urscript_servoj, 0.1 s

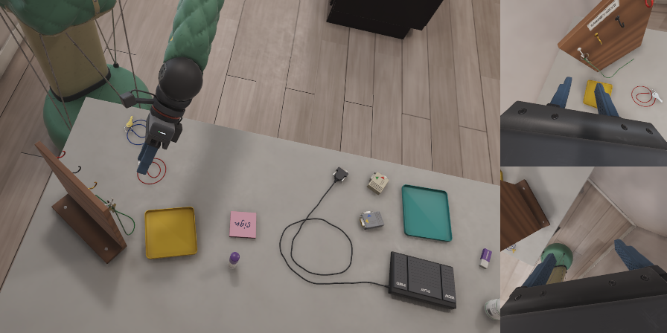R joints -7 116 16 100 117 -92 16, 636 -620 400, 0 0 -100, 0 -100 0, 110. L joints 131 8 -133 90 -12 26 79, 831 -202 315, 18 -64 -74, -70 45 -56, 44. Torso joints 586. Camera 1225 -375 1151, -26 38 -89, 65 75 13
servoj([-0.1298, 2.0289, 0.2835, 1.7506, 2.0371, -1.6100, 0.2863]) # right
rq_move(0) # right
servoj([2.2936, 0.1456, -2.3211, 1.5733, -0.2106, 0.4614, 1.3861]) # left
rq_move(153) # left
set_torso([0.586])

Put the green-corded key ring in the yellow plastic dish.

servoj([2.2460, 0.1147, -2.3252, 1.5494, -0.0146, 0.4281, 1.6427]) # left
